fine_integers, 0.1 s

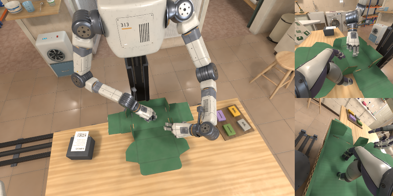R 309 -3 817, 0 0 -100, 33 94 0, 54, tips 15 14 124, 24 85 125, 6 81 125, -10 40 65, -21 39 58. L 432 135 906, -57 -1 -82, 4 100 -5, 80, tips 15 0 125, 24 -93 126, 6 -98 126, -10 -40 66, -21 -39 60. Base. Camera 804 -64 1762, -56 8 -82, 19 98 -4
30908,-326,81699,-5296,-30960,57,5371,1519,1424,12423,2378,8503,12503,630,8087,12463,-973,4032,6508,-2094,3909,5817,43228,13495,90634,-743,-25302,403,8019,1512,-14,12452,2374,-9301,12559,599,-9764,12556,-985,-3999,6604,-2115,-3905,5987,0,0,0

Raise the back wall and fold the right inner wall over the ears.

30736,-720,80641,-5235,-30923,164,5655,1515,1156,12414,2363,8299,12516,634,8286,12540,-978,4036,6529,-2145,3931,5744,42553,13504,89483,-737,-25302,382,7298,1511,-405,12453,2373,-8892,12558,599,-9361,12556,-990,-4007,6657,-2088,-3907,5977,-1,-1,1
